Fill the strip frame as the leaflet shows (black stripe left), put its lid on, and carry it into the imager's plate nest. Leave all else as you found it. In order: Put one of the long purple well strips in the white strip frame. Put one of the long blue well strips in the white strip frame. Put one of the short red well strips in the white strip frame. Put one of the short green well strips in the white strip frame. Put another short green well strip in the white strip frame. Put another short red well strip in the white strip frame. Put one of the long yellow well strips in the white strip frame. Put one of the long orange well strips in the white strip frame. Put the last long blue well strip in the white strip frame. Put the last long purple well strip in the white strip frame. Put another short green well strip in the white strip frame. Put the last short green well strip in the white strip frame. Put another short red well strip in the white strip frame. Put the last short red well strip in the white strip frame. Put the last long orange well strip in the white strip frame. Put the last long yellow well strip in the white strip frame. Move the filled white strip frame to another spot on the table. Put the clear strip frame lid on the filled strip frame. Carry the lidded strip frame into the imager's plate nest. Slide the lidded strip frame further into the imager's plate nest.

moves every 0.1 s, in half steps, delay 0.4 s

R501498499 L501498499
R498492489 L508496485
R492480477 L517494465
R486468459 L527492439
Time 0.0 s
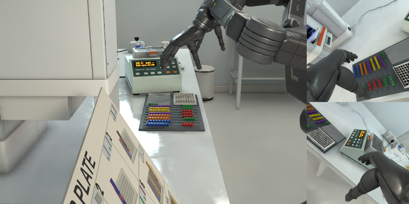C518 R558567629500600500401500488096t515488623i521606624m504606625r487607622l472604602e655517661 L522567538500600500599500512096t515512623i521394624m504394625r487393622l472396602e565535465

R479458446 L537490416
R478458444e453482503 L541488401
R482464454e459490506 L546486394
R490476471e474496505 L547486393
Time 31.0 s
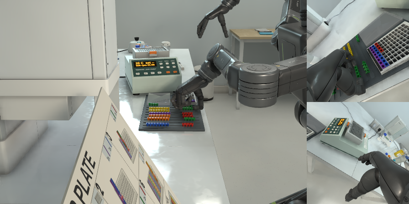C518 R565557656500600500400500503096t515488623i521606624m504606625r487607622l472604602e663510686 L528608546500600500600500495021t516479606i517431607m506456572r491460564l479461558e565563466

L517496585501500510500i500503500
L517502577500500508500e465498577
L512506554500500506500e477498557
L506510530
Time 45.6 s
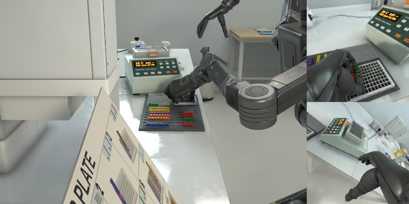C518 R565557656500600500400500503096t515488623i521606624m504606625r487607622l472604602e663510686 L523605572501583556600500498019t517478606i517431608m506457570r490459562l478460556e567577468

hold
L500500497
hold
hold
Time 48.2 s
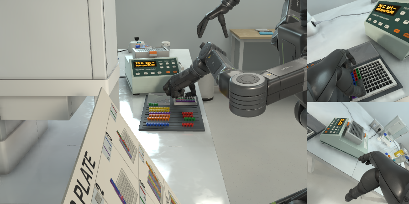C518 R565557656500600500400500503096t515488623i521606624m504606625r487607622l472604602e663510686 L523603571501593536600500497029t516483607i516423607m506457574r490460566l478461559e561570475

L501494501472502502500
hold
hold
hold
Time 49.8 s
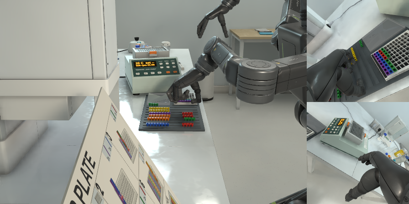C518 R565557656500600500400500503096t515488623i521606624m504606625r487607622l472604602e663510686 L526602544499600500600501496028t516482606i516423607m506457574r490460566l478461559e566561465

hold
hold
hold
hold
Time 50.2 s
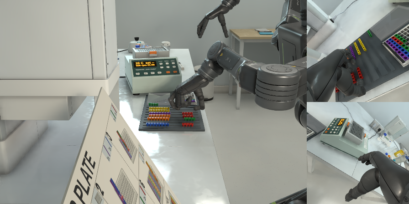C518 R565557656500600500400500503096t515488623i521606624m504606625r487607622l472604602e663510686 L527604533500600500600500496028t516482606i516423607m506457574r490460566l478461559e574561455

L500498500
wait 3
L501514499
L501526499
L501524499
L501510499
hold
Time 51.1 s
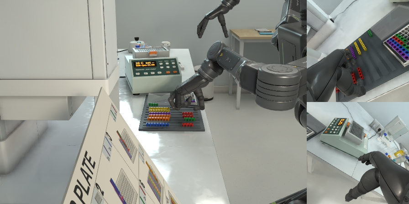C518 R565557656500600500400500503096t515488623i521606624m504606625r487607622l472604602e663510686 L527604533500600500600500496028t516482606i516423607m506457574r490460566l478461559e574561455

hold
hold
Lt501495500i501505500
Li501510500
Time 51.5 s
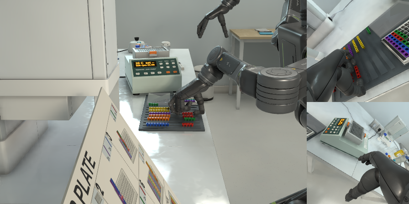C518 R565557656500600500400500503096t515488623i521606624m504606625r487607622l472604602e663510686 L527608533500600500600500496028t516482606i516423607m506457574r490460566l478461559e574563455

Lt501496500i501505500
Li501505500
Lt500503500i500501500
Lt499501500i500502499m500500498r500500498l501500499
L500492500m500500497r500500497l501500498
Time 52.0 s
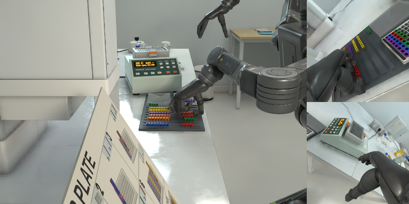C518 R565557656500600500400500503096t515488623i521606624m504606625r487607622l472604602e663510686 L527608533500600500600500496021t516478606i517429608m506457574r490460566l478461559e574563455

L500478500t500498499i500503499m500500497l501500497
L504466513m500500497r500500497
L509464536499500501500m500500497l500499498
L512472565500500503500i500503500r500499498
L514486591500500506500t500499500r500499498e440490576
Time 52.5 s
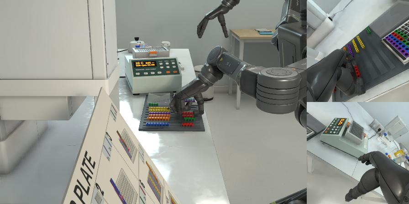C518 R565557656500600500400500503096t515488623i521606624m504606625r487607622l472604602e663510686 L527607533500600500600500496021t516479606i517431607m506457572r490460564l479461558e574563455

L516496608501500507500e435494594
L518500612501500507500e437496606
L519500605501500507500
L517502588
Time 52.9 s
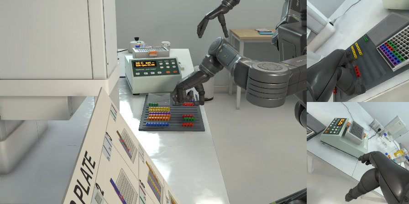C518 R565557656500600500400500503096t515488623i521606624m504606625r487607622l472604602e663510686 L528601542498600500600502496020t516479606i517431608m506457569r490459562l479460555e569561460

L512504563
L506510536501500501500
L504512513
hold
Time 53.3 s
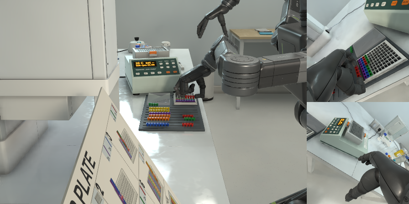C518 R565557657500600500400500503096t515488623i521606624m504606625r487607622l472604602e663511685 L531602563494600500600506496020t516478606i517432608m506457569r490459561l479460555e557560479

hold
hold
L499500499500498500500
L499502499500496500500
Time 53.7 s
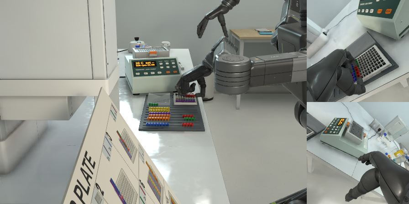C518 R565557656500600500400500503096t515488623i521606624m504606625r487607622l472604602e662510685 L532604570493600501600507496020t516478606i517432608m506457569r490459561l479460555e554561489

L499506499500496500500
L500508497
L500506497
hold
hold
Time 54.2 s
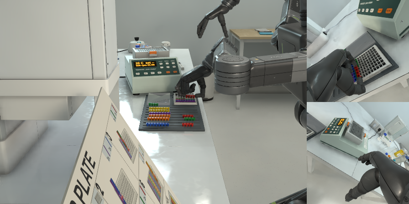C518 R565557656500600500400500503096t515488623i521606624m504606625r487607622l472604602e663511685 L532604570493600501600507497020t516478606i517432608m506457569r490459561l479460555e554562489

L501500499
hold
L503502497
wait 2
L501500499
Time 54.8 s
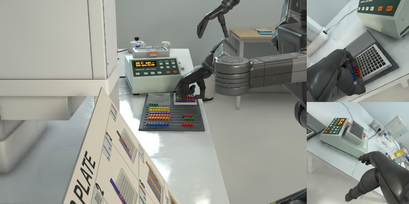C518 R565557656500600500400500503096t515488623i521606624m504606625r487607622l472604602e663511685 L532605570493600501600507498020t516478606i517432608m506457569r490459561l479460555e554563489

hold
hold
hold
hold
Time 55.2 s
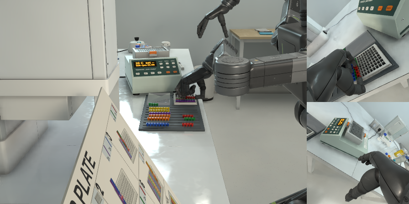C518 R565557656500600500400500503096t515488623i521606624m504606625r487607622l472604602e663511685 L532605570493600501600507498019t516478606i517432607m506457569r490459561l479460555e554563489

Li500501499
Lt500501500i500501500
Li500499500
Lt500502500i500498500
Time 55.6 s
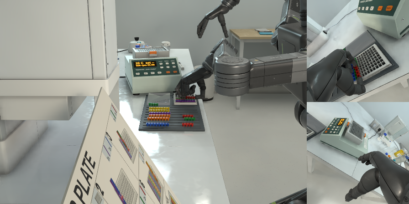C518 R565557656500600500400500503096t515488623i521606624m504606625r487607622l472604602e662511685 L532605570493600501600507498019t516478606i517432607m506457569r490459561l479460555e554563489

Lt499502500i499497500
Lt498503500i499497500
Lt497504501i499496501
Lt498504501i499496501
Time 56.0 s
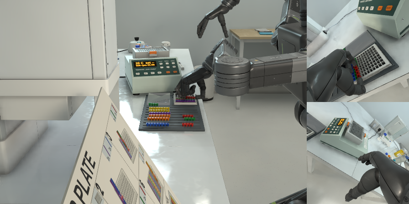C518 R565557656500600500400500503096t515488623i521606624m504606625r487607622l472604602e663511685 L532605570493600501600507498021t516480606i517431607m506457569r490459561l479460555e554563489

Lt501503500i500496500
Lt502499499
L501496499
L500488500
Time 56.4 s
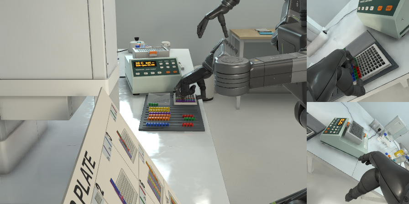C518 R565557656500600500400500503096t515488623i521606624m504606625r487607622l472604602e663511685 L532605570493600501600507498026t514483607i517428607m506457569r490459561l479460555e554563489

L500474500500500497500t500499500i499500501
L497458500498502489500i499500500m500500503r500500502l500500502e499470501
L499456499498504486500m500500504l500501503
Lm500500504r500500503
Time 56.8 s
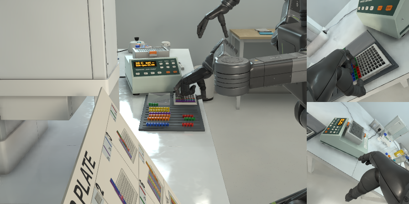C518 R565557656500600500400500503096t515488623i521606624m504606625r487607622l472604602e663511685 L532605570493600501600507498027t516483606i517424607m506457569r490459561l479460555e554563489

L501492499m500500503l500501502
Lr500500502
Lr500500502l500500501
hold
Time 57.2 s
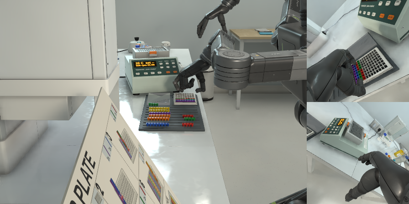C518 R565557657500600500400500503096t515488623i521606624m504606625r487607622l472604602e663510685 L532599570500600499600500496027t516482606i516424607m506457572r490459563l479460557e554558490

Lr500501501
L501496499
hold
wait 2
Li500500501
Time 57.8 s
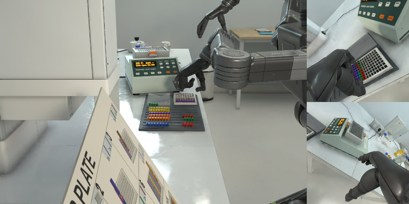C518 R565557656500600500400500503096t515488623i521606624m504606625r487607622l472604602e663510686 L532598570500600499600500496027t516482606i516424607m506457574r490460566l478461559e554558490

Lt501502503i499497506
Lt502509513i498488515
Lt501520517i499477516
Lt499526512i500475509
Lt501521505i501485502
Lt500510500i501494499
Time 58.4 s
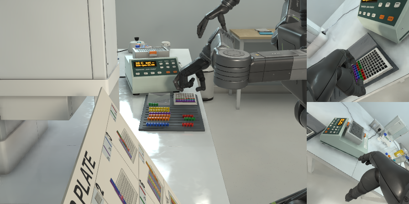C518 R565557656500600500400500503096t515488623i521606624m504606625r487607622l472604602e663510686 L532598570500600499600500496029t516483608i515422611m506457574r490460566l478461559e554558490

Lt499504500
hold
hold
L485498484t499497501i500503501
